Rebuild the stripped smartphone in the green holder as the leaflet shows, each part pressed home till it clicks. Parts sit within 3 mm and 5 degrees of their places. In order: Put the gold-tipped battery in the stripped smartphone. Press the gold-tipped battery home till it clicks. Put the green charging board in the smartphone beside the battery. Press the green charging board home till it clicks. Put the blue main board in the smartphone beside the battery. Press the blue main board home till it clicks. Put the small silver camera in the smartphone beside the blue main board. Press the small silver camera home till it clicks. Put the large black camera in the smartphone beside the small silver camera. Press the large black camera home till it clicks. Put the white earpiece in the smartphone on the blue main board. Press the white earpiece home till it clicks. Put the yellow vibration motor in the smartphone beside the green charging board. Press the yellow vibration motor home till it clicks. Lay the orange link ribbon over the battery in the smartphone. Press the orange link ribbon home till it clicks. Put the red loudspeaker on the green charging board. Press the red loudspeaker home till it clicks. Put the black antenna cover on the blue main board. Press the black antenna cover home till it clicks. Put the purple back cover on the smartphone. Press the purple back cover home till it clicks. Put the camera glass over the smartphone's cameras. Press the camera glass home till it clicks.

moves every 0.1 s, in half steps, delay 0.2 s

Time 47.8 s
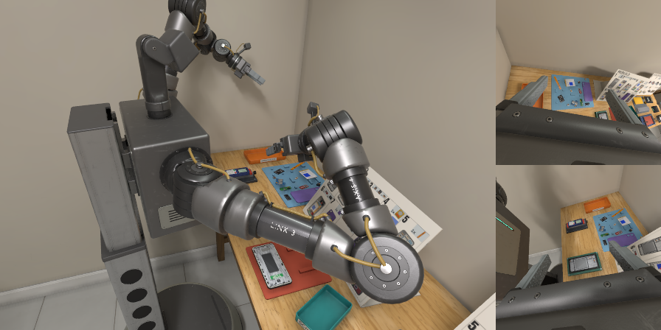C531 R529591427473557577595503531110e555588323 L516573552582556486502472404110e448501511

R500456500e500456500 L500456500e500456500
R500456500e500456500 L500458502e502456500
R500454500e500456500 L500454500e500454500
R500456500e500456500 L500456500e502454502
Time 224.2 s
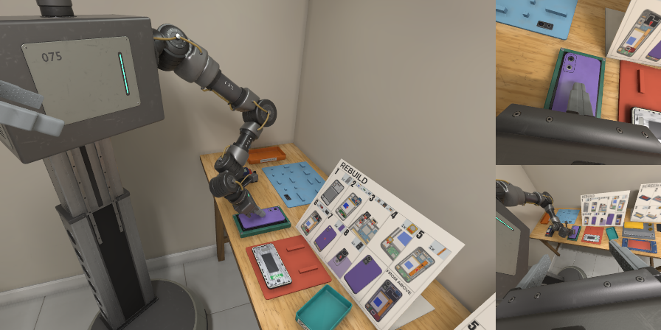C531 R433536337559557556567503426110e349533271 L517672447564574521531500405000e511590492

L504464503500500500540e518476502
L516456520500500500540e519464524
L532462541500500502540e512458551
L549476567500500502536e494460578
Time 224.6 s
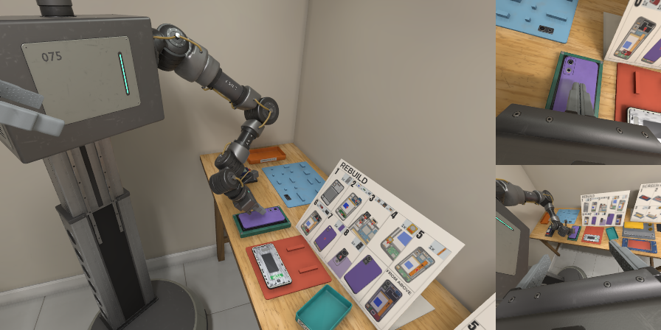C531 R433536337559557557567503426110e349533271 L517667448564574521531500405015e513586493

L559490580500498502500e472472596
L554498575e459488590
L542500554e455502568
L533500539e449514557
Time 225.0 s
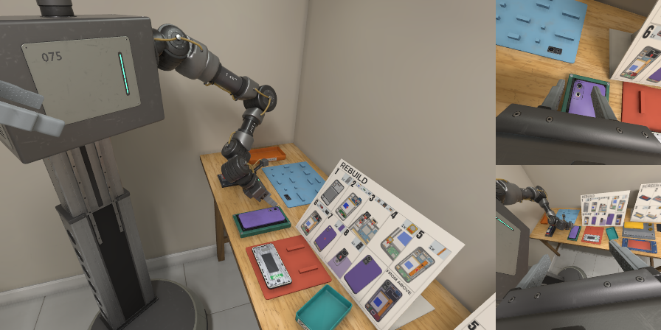C531 R433536338559557557567503426110e349533271 L527664462562575522532500405051e509581510

L530500535498500500500e433526558
L531500537e420530561
L534500542500500500500e414526562
L536500544e419518555
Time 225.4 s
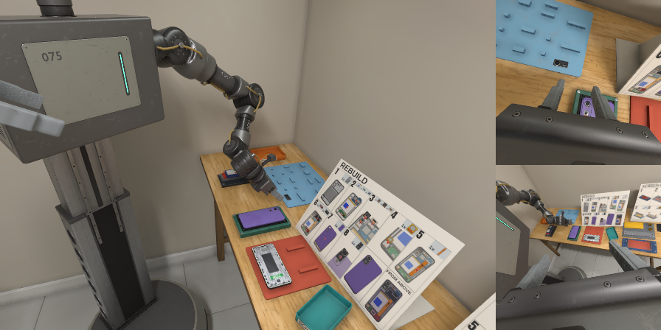C531 R433536337559557557567503426110e349533271 L533664469562576521532500405051e496585521

L536500544e431508545
L536500542e448502534
L537512547500498500500e456504524
L540528551
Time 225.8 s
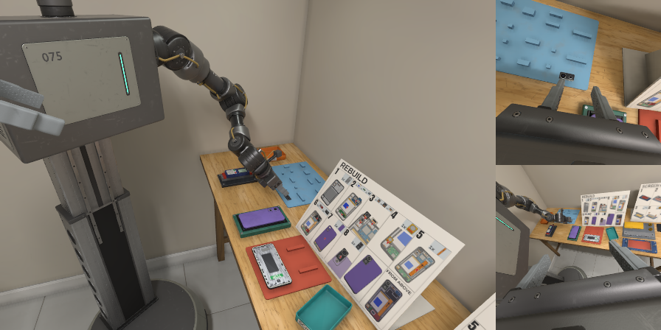C531 R433536338559557556567503426110e349533271 L540664477561576521532500405051e482588530

L532542543
L519546526
L506534509498500500500
hold
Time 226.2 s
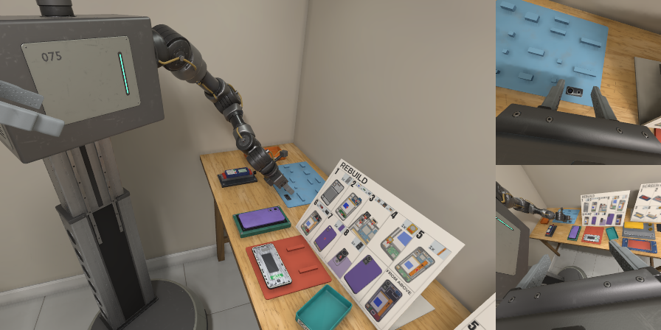C531 R433536338559557556567503426110e349533271 L546671486561576522533500406051e478590531

L498502498
hold
hold
hold
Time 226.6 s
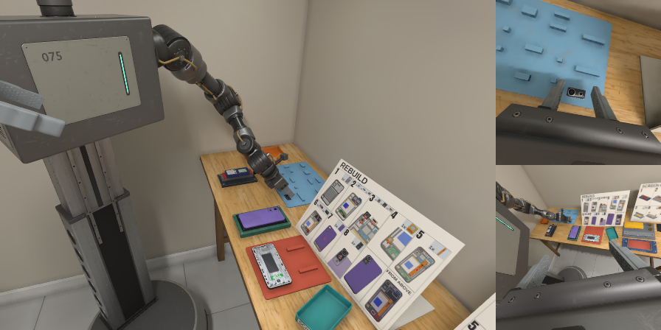C531 R433536337559557557567503426110e349533271 L546673486561576521533500406051e477590530

hold
hold
hold
L500508500
L500516500
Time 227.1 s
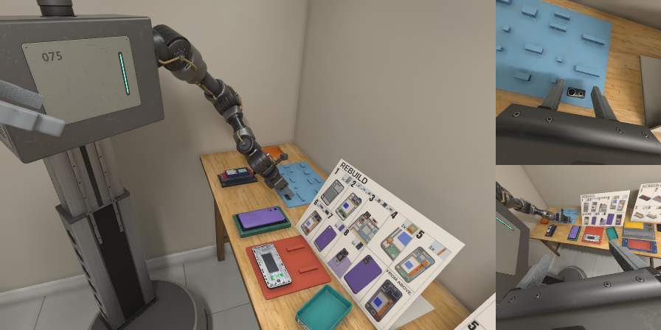C531 R433536337559557556567503426110e349533271 L546673486561576521533500406051e477590530

L502522500
L502520498
L502520498
L500518498
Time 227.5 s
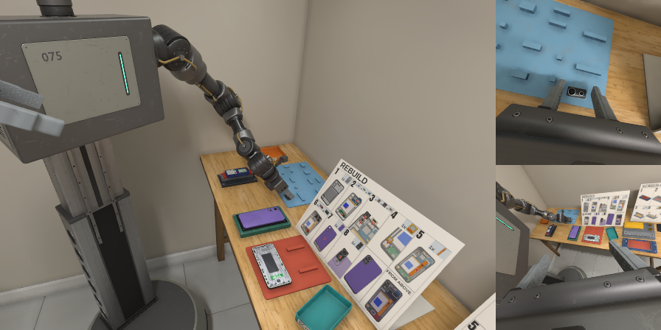C531 R433536337559557556567503426110e349533271 L546676486561576521533500406051e477592529

L500512500
hold
L498502500500500502495
hold
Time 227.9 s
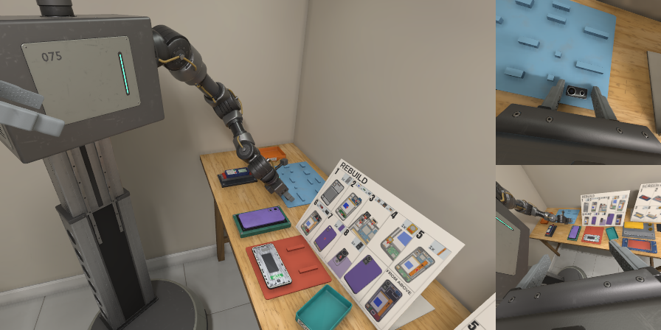C531 R433536337559557556567503426110e349533271 L546679485561576521533500406051e477593527

hold
L500502500500500500495
L500502500500500500495
L500502500500500500495
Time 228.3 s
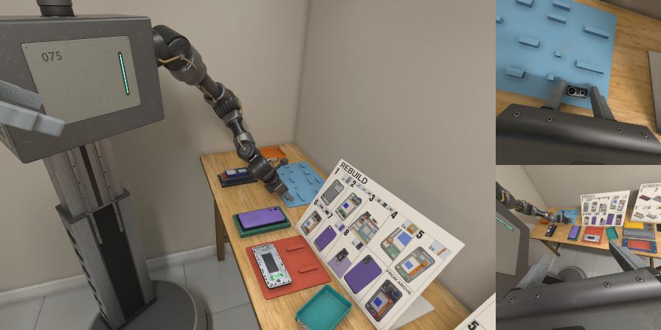C531 R433536337559557556567503426110e349533271 L546679486561577521533500406043e477594527

L500502500500500500495
hold
hold
L500502500500500500495
hold
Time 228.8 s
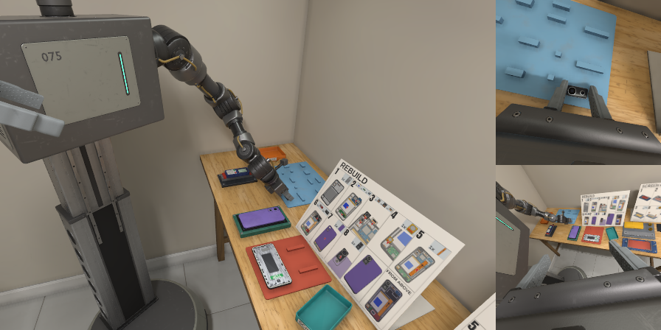C531 R433536337559557556567503426110e349533271 L546679485561576522533500406039e477594527

hold
L500482500
L500462500500502500500
L499442496500510500500
L494438489500518500500e503458535
L490448480500528500500
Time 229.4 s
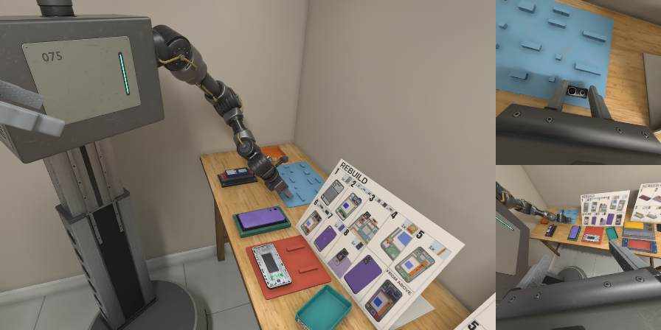C531 R433536337559557557567503426110e349533271 L546673485561576520531500405039e478590531

L487464473500536500500
L488478471500542500500
L486488470500544500500
L486494470500544500500
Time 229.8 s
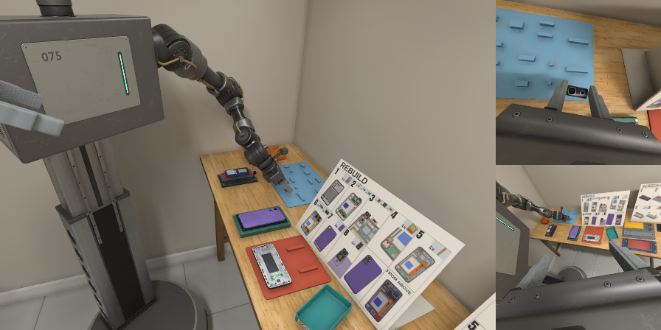C531 R433536337559557557567503426110e349533271 L544665480564576506509500400039e481581536

L486496470500542500500
L482500470500542502500
L482500470498542502500
L482500470498544500500
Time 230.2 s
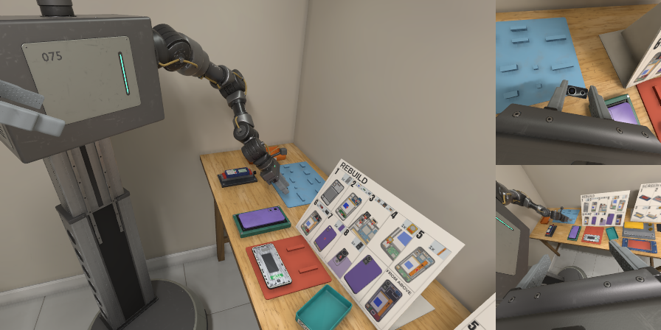C531 R433536337559557557567503426110e349533271 L541664475563577488480501402039e484574539

L482500470500544500500
L481500472500544500500
L481500472500542500500
L481498472500542500500
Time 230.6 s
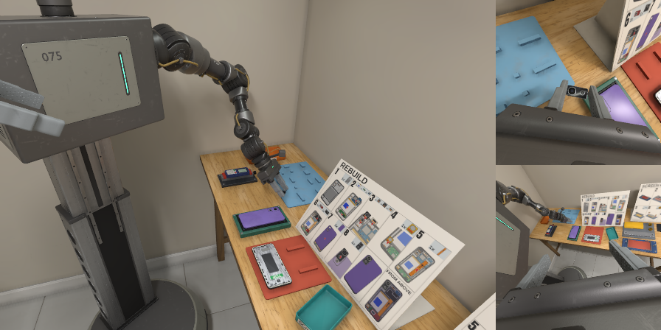C531 R433536337559557556567503426110e349533271 L537664469556577470453500412039e487570539

L481498472500542500500
L481500472500542502500
L481502474500542502500
L479504473500542500500
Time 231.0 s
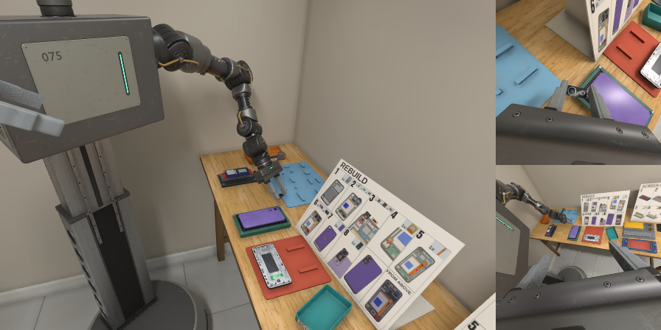C531 R433536337559557556567503426110e349533271 L534664463546577455430500429039e490566539

L479504473500544500500
L477508473500544500500
L479516475500542500500
L482526480500532500500
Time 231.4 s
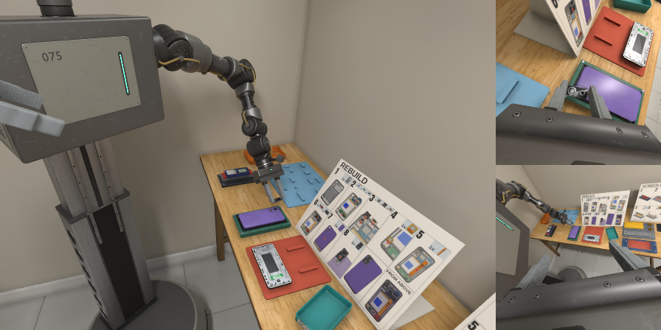C531 R433536337559557556567503426110e349533271 L530665458531577444412500452039e493565538

L489532485500522502500
L493524492500512502500
hold
hold
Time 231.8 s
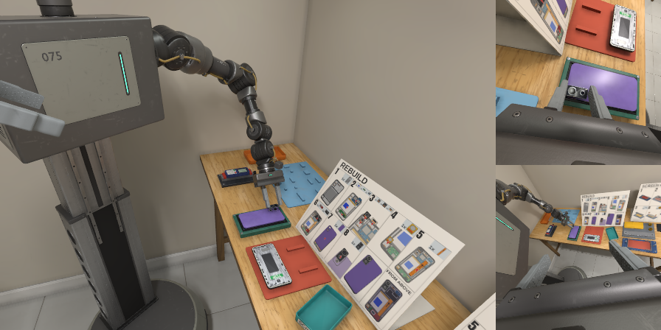C531 R433536337559557556567503426110e349533271 L527670455520577439405500468039e493570535

hold
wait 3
L500506502
L500512502
L500512500
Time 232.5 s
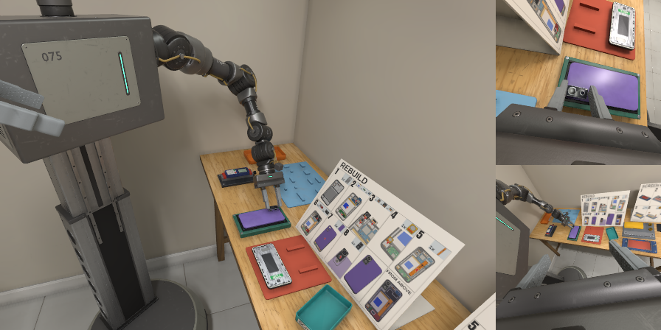C531 R433536337559557556567503426110e349533271 L527670455520577439405500469039e493570535

L500506500500500500510
L500500500500500500507
hold
hold
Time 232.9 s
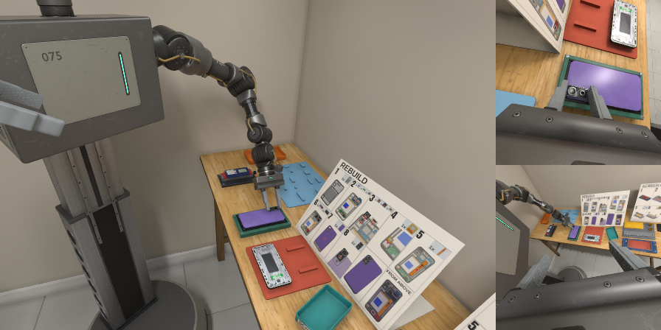C531 R433536337559557556567503426110e349533271 L527672455520577439405500469039e492572534

hold
hold
hold
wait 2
L500494500
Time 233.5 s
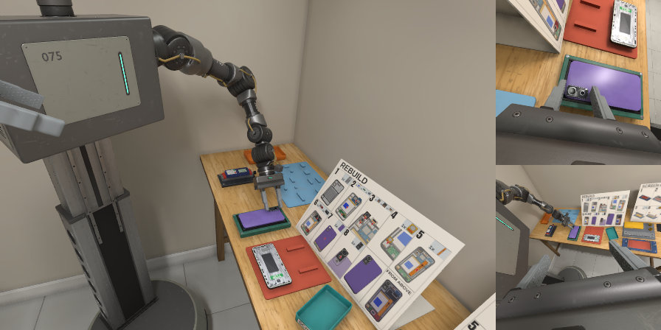C531 R433536337559557556567503426110e349533271 L527672455520577439405500469046e492572534

L500490500
L500490500
hold
hold
hold
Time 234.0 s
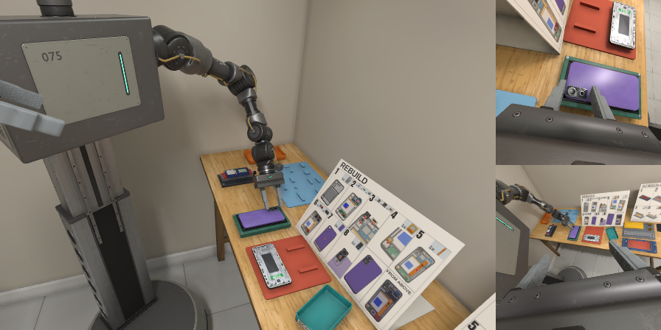C531 R433536337559557556567503426110e349533271 L527670455520577439405500469046e493570535

L500500500500500500460
L500500500500500500460
L500500500500500500460
L500500500500500500462
hold
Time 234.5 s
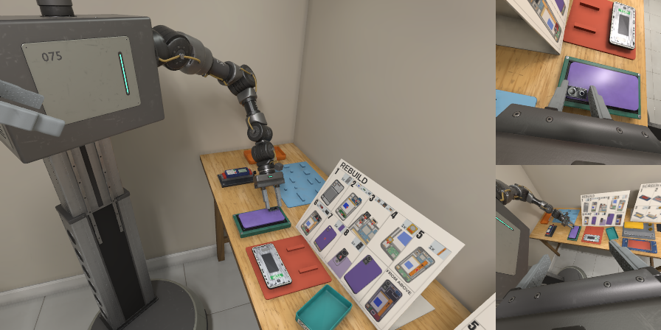C531 R433536337559557556567503426110e349533271 L527670455520577439405500469024e493570535

hold
hold
hold
L498504500
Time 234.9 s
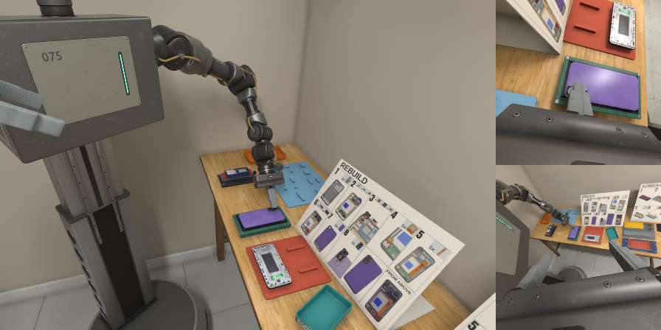C531 R433536337559557556567503426110e349533271 L527670455520577439405500469000e493570535

L498512498
L498520498
L501524496
L500526498500500500500
hold
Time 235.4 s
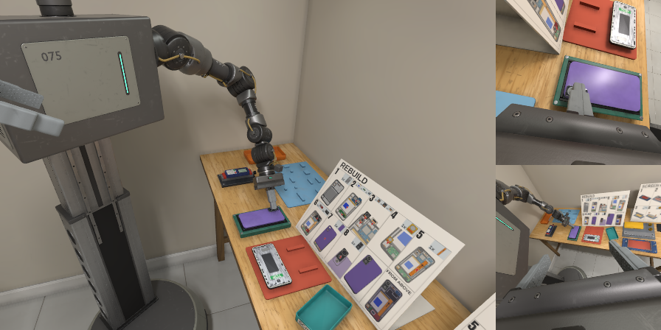C531 R432536337559557557567503426110e349533271 L527672454520576439405500469000e492572534

L500520498
L500510500
L500500502
L500490502
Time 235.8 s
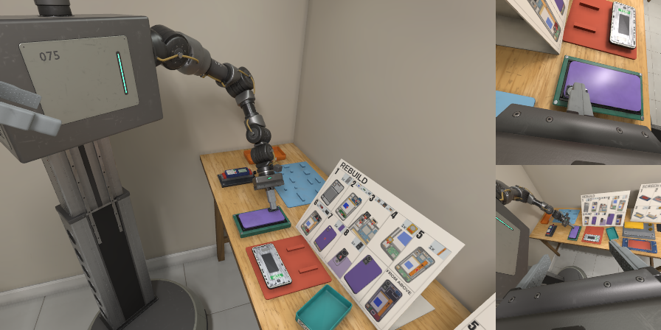C531 R432536337559557557567503426110e348533271 L527672454521576438405500469000e492572534

hold
L500500502
L498508502
L498508500
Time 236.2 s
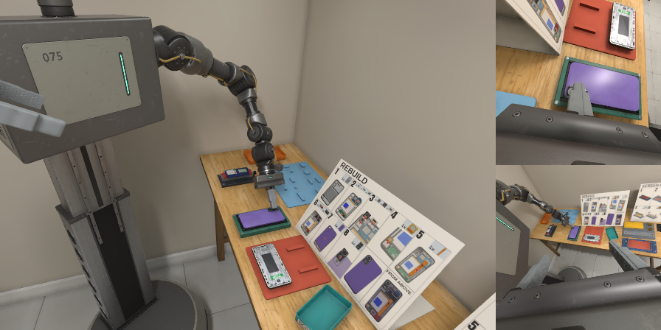C531 R433536337559557556567503426110e348533271 L527671455520576439405500469000e493571535

hold
L500502500
hold
L500498500
L500484500
L504466501500500500532
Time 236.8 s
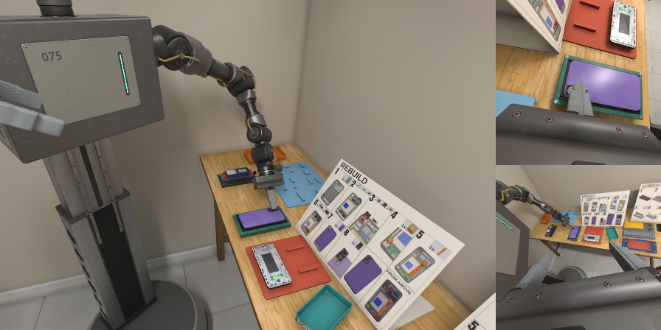C531 R433536337559557557567503426110e349533271 L527672455520576439405500469000e492572535

L516454499491498504500
L533452497481494510500
L548464496474492515500
L556476495470490518500
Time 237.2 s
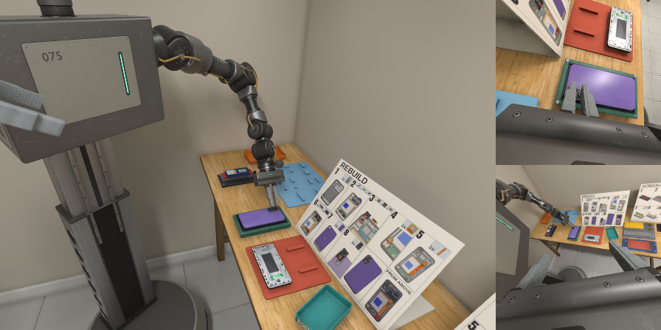C531 R433536337559557557567503426110e349533271 L529665454519575436405497468025e495566536

L558482494467490520500
L558484496467490520500
L558484496468490518500
L558482496468490518500
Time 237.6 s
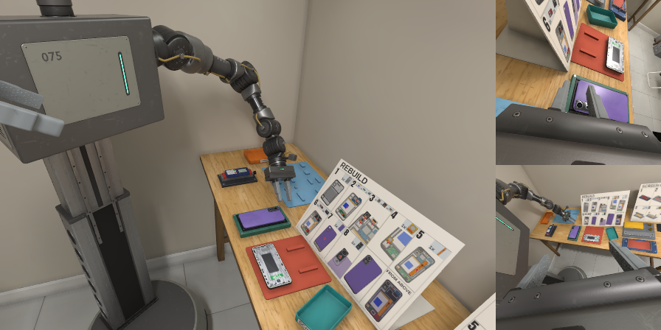C531 R433536337559557556567503426110e349533271 L539660454515563424409479464032e495569534

L558482496468490518500
L558482496470490518500
L552486496474492517500
L539488498479494512500
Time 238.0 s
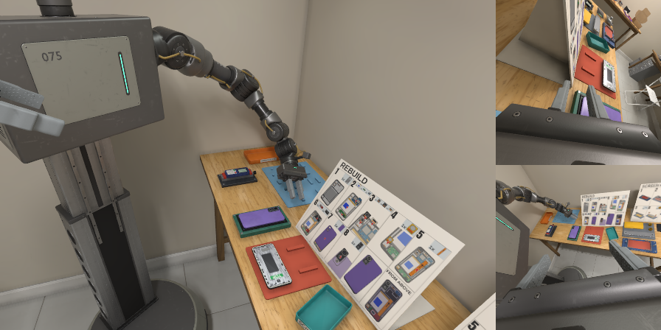C531 R433536337559557556567503426110e349533271 L551657453514546413415460465032e496578528

L521494498488496508500
hold
hold
L500500500
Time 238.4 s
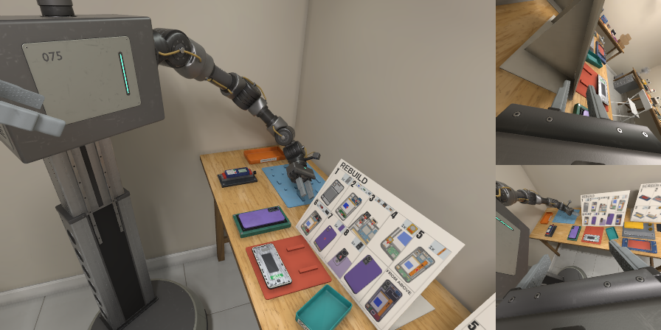C531 R433536337559557556567503426110e349533271 L557655453514536408420449468032e497581523

hold
R500502500 L502500500
R500506500e500506500 Le497506505
R500512500e500512500 L500498500
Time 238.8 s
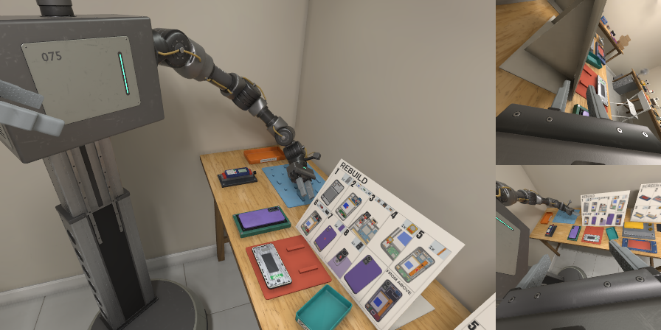C531 R433536337559557556567503426110e348533271 L557655453514537408420449467032e497581523

R500518500e502520500 Le495508515
R500524500e500526500 Le496508518
R500532500e500532500 Le496510520
R500536500e500538500 Le497510522
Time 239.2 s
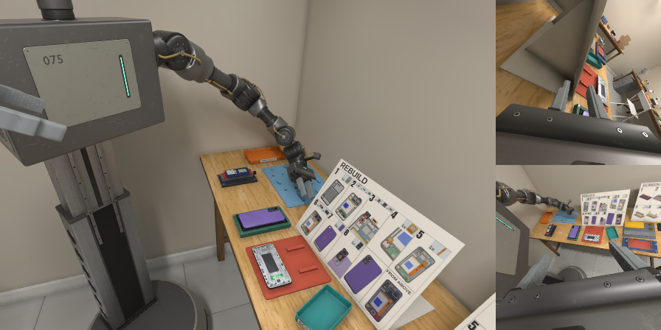C531 R433539337559557556567503426110e349536271 L557655453514537408420450467032e497583526

R500540500e500540500 Le497512524
R498544500e500544500 Le497514524
R498544500e500546500 Le497512524
R500546500e500548500 L500498502e497512522
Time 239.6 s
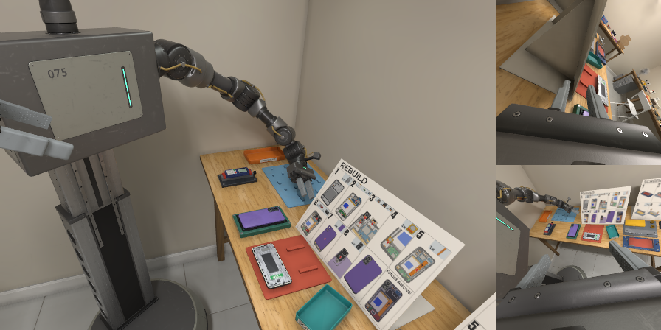C531 R433546337559557557567503426110e348544271 L557655453514537408420450467032e496585530

R500548500e500546500 Le498512520
R500546500e500546500 Le500510518
R500542500e500544500 Le501510516
R500540500e500540500 Le501510516
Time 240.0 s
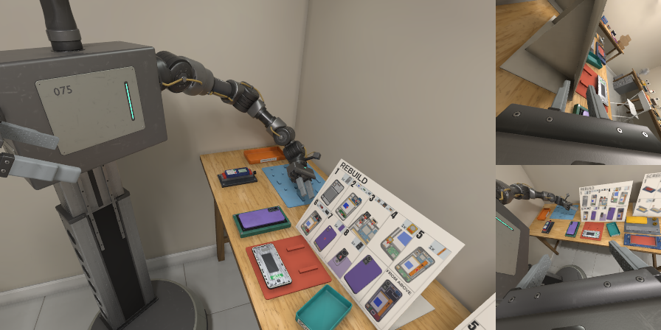C531 R433555337559557557567503426110e348553271 L557655453514537408420450467032e496588534

R500534500e500536500 Le501508513
R500530500e500530500 L500500500e502506511
R500524500e500524500 L500502500e501506506
R500518500e500518500 Le501504504
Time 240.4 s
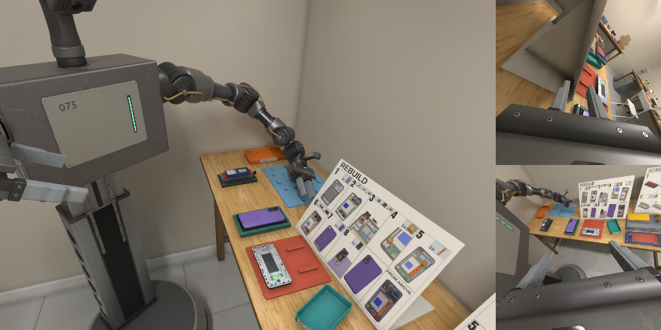C531 R433563337559557557567503426110e349560271 L557655453514537408420449467032e496589537

R498510500e498510500
hold
hold
R500500500
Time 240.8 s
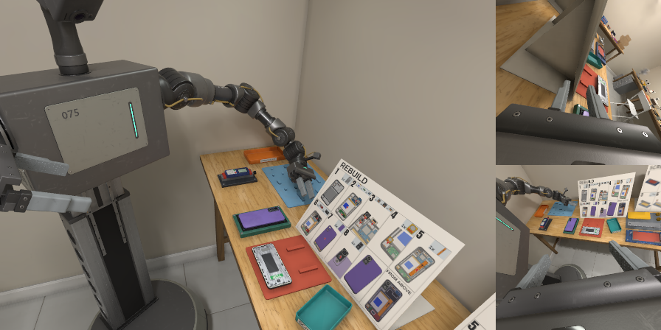C531 R433566337559557557567503426110e348563271 L558655453514537408420449467032e497589537

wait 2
L501506486
L504512470
L506514460
L507516458
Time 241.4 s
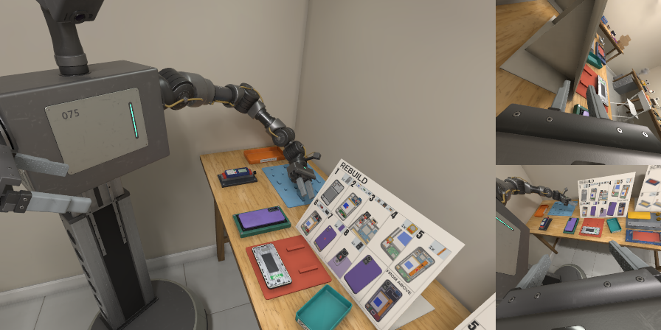C531 R433566337559557556567503426110e348563271 L558656451514537408420450467032e497592536

L507516458
L506516460
L506514462
L505514466
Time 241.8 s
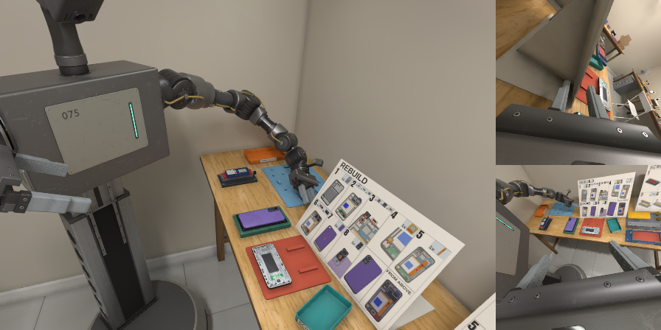C531 R433566337559557556567503426110e348563271 L559659443514537408420449467032e499598532

L503510478
hold
hold
L498500500498500500497
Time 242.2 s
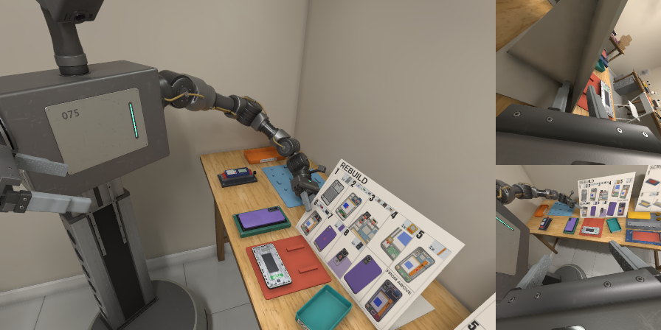C531 R433566337559557556567503426110e348563271 L560661437514537408420449467032e500601529

hold
L500500500500500500497
L500498500500500500497
hold
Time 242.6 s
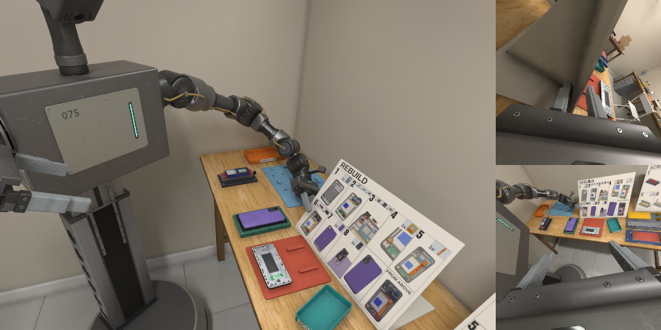C531 R433566337559557556567503426110e348563271 L560661437514536408420449468028e500601529

L500500500500500500497
hold
L500500500500500500497
hold
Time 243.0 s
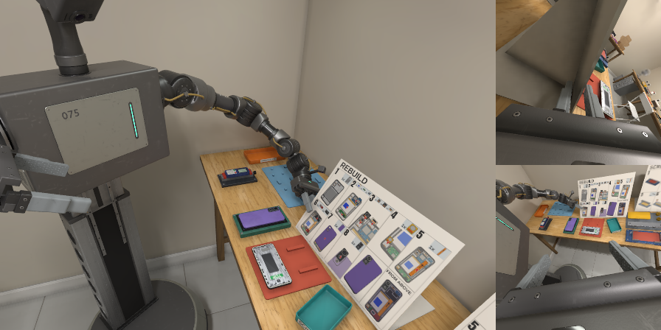C531 R433566337559557556567503426110e348563271 L560661437514536408420449468023e500601529

L500500500500500500497
hold
L500500500500500500497
hold
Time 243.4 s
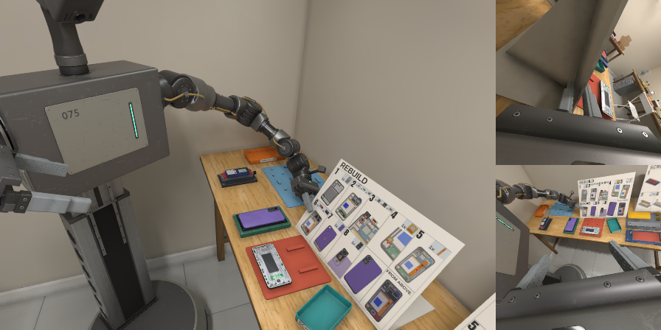C531 R433566337559557556567503426110e348563271 L560661437514536408420449468017e500601529

L500500500500500500497
hold
L500500500500500500497
hold
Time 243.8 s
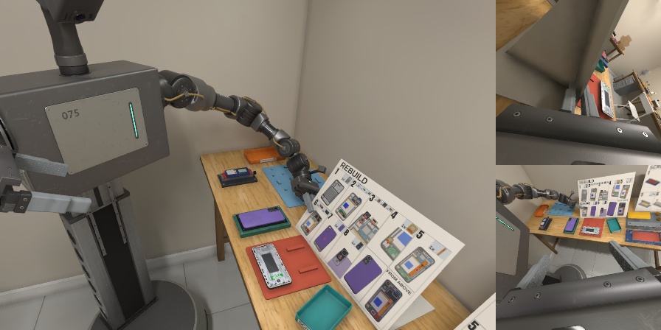C531 R433566337559557556567503426110e348563271 L560661437514536408420449468011e500601529

L500500500500500500497
hold
L498500500500500500500
hold
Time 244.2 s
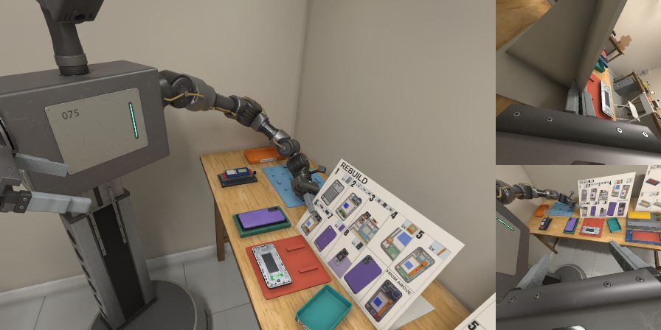C531 R433566337559557556567503426110e348563271 L560661438515536408420450467003e500601529

hold
L498500500500502500506
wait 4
L502500511
L508500520500506502500
L512500529498506502500
